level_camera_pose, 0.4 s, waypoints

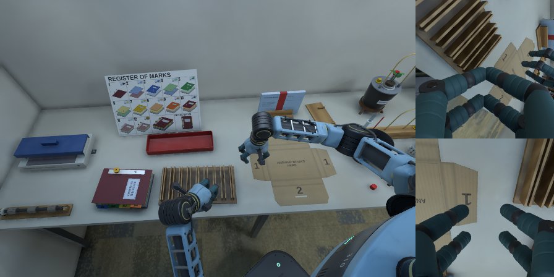R 153 782 471, -1 100 8, -99 0 -11, 34, tips 18 -25 131, 19 25 131, -19 25 131, -19 -25 131. L -14 740 308, 40 73 56, 43 -69 59, 0, tips 19 6 128, 19 -4 127, -19 -6 127, -19 4 127. Base. Camera 909, -3 81 58, 100 3 0
R538695368499600508401500489034t500500500i500500500m500500500r500500500 L496685327540573556543431559000t500500500i500500500m500500500r500500500 B500500500

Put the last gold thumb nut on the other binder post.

L496685327540573556543431559007t500505502i500493502m500496502r500505502 B455407516
